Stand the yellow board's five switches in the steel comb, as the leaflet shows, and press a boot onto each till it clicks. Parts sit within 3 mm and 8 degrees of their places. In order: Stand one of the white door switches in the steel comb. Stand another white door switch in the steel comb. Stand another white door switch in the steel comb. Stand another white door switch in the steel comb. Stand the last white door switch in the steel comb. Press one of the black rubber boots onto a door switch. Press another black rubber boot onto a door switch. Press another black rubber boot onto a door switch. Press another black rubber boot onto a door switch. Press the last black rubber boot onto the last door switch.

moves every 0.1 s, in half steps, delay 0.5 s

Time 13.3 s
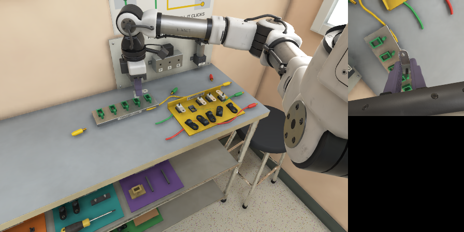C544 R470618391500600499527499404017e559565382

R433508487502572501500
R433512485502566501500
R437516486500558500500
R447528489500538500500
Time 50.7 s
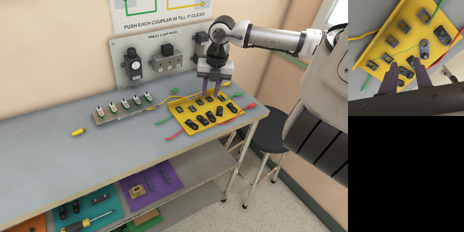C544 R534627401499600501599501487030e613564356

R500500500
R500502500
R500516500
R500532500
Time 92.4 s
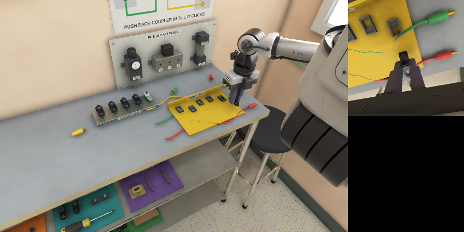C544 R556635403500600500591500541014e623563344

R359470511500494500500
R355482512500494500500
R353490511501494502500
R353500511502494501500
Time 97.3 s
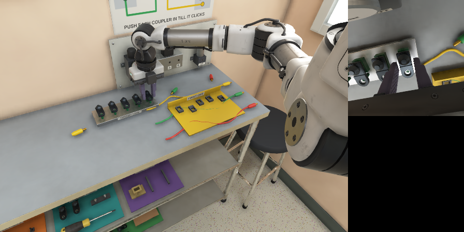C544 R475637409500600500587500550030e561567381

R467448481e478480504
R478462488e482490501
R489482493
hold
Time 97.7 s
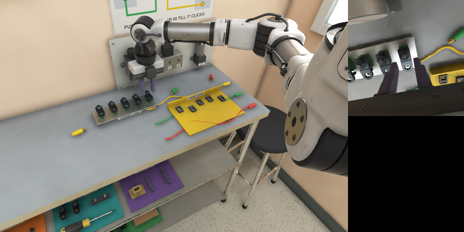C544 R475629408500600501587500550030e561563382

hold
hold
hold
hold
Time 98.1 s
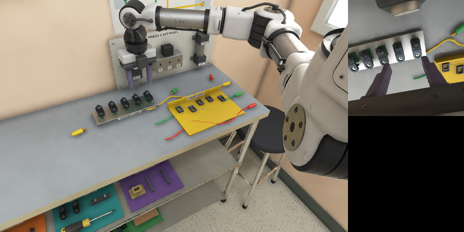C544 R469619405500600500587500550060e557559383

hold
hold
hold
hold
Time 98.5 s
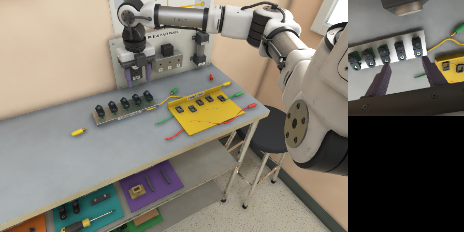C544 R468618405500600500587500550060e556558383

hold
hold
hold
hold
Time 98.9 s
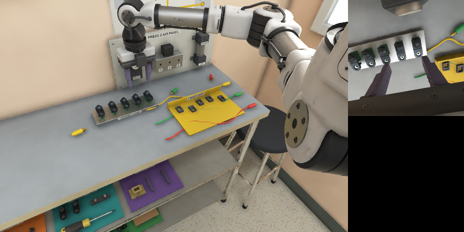C544 R468618405500600500587500550060e556558383

hold
hold
hold
hold
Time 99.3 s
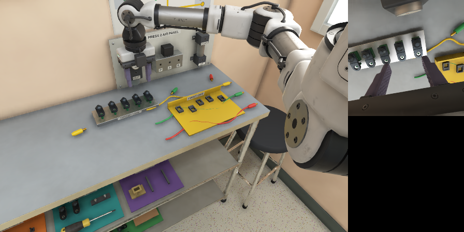C544 R468618405500600500587500550060e556558383

done
